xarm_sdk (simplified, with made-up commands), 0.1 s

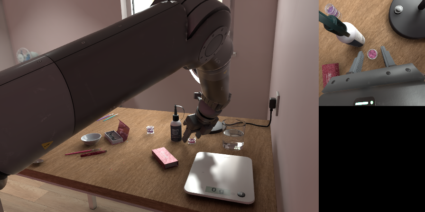R 657 470 24, -6 57 -82, 99 12 0, 52. Camera 251 -243 393, 35 89 -29, 92 -38 -4
arm.set_servo_cartesian([657.2, 469.8, 23.7, 179.8, -35.0, 96.9])
arm.set_gripper_position(401)

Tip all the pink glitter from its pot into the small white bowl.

arm.set_servo_cartesian([657.2, 469.8, 20.0, 179.8, -35.0, 96.9])
arm.set_gripper_position(208)
